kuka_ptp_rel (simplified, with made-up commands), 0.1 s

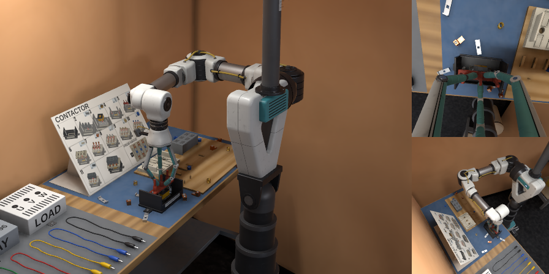R joints 90 11 -93 109 -93 89 26, 331 97 896, -1 -2 -100, -30 -95 3, 18, tips 0 -15 199, 14 8 200, -14 8 199. Torso joints 336. Base. Camera -804 1457 1886, 52 -74 -42, -81 -58 2

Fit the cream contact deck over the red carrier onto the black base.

PTP_REL {A1 0.43, A2 0.03, A3 0.44, A4 0.07, A5 0.56, A6 0.35, A7 0.00}
GRIP(19.2)
